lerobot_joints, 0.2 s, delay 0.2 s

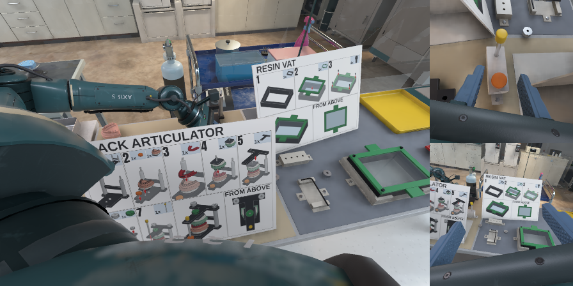R joints -49 48 81 144 -47 55 -54, 288 -280 1264, 67 72 -18, 73 -59 35, 110. L joints 57 72 -79 104 -73 36 -47, 468 251 956, 35 -60 -72, -87 -49 0, 48. Torso joints 485. Base. Head 33 47. Camera 96 43 1412, 57 37 -74, 55 -84 0
{"right_j1.pos": -48.8, "right_j2.pos": 47.7, "right_j3.pos": 80.6, "right_j4.pos": 143.7, "right_j5.pos": -47.2, "right_j6.pos": 54.8, "right_j7.pos": -54.2, "right_grip.pos": 100, "left_j1.pos": 56.8, "left_j2.pos": 71.9, "left_j3.pos": -79.1, "left_j4.pos": 104.1, "left_j5.pos": -73.1, "left_j6.pos": 36.0, "left_j7.pos": -47.0, "left_grip.pos": 44, "t1.pos": 485.1, "forward.pos": 0.0, "left.pos": 0.0, "turn_left.pos": 0.0, "pan.pos": 33.1, "tilt.pos": 47.5}

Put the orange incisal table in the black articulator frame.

{"right_j1.pos": -48.7, "right_j2.pos": 47.7, "right_j3.pos": 80.6, "right_j4.pos": 143.7, "right_j5.pos": -47.2, "right_j6.pos": 54.8, "right_j7.pos": -54.2, "right_grip.pos": 100, "left_j1.pos": 53.7, "left_j2.pos": 69.1, "left_j3.pos": -79.8, "left_j4.pos": 101.3, "left_j5.pos": -73.1, "left_j6.pos": 32.8, "left_j7.pos": -49.5, "left_grip.pos": 44, "t1.pos": 485.1, "forward.pos": 0.0, "left.pos": -0.2, "turn_left.pos": 0.0, "pan.pos": 33.0, "tilt.pos": 47.4}
